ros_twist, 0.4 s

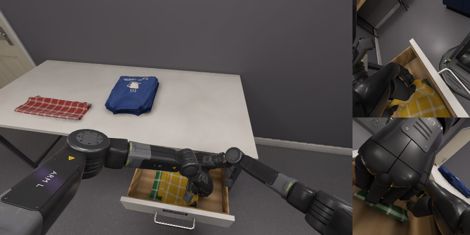R 433 -114 754, 7 25 -97, 26 93 26, 2, tips 16 42 123, 21 59 125, 4 58 125, -12 53 121, -28 55 109. L 328 -105 778, 4 25 -97, 16 95 25, 0, tips 16 -42 121, 21 -57 124, 4 -57 124, -12 -54 121, -28 -56 109. Base. Head -3 45. Camera 74 -6 1485, 71 -4 -70, -5 -100 0

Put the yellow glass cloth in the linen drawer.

right_twist: {linear: {x: -0.005, y: -0.021, z: -0.042}, angular: {x: -0.06, y: 0.03, z: 0.00}}
right_gripper: {position: 0.000}
right_thumb: {thumb_x: 0.000, thumb_y: 0.000, thumb_z: 0.000}
right_index: {index_x: 0.000, index_y: 0.000, index_z: 0.000}
right_middle: {middle_x: 0.000, middle_y: 0.000, middle_z: 0.000}
right_ring: {ring_x: 0.000, ring_y: 0.000, ring_z: 0.000}
right_little: {little_x: 0.000, little_y: 0.000, little_z: 0.000}
left_twist: {linear: {x: -0.006, y: -0.030, z: -0.049}, angular: {x: -0.06, y: 0.02, z: 0.00}}
left_gripper: {position: 0.000}
left_thumb: {thumb_x: 0.000, thumb_y: 0.000, thumb_z: 0.000}
left_index: {index_x: 0.000, index_y: 0.000, index_z: 0.000}
left_middle: {middle_x: 0.000, middle_y: 0.000, middle_z: 0.000}
left_ring: {ring_x: 0.000, ring_y: 0.000, ring_z: 0.000}
left_little: {little_x: 0.000, little_y: 0.000, little_z: 0.000}
cmd_vel: {linear: {x: 0.000, y: 0.000}, angular: {z: 0.000}}
head: {pan: 0.00, tilt: 0.00}
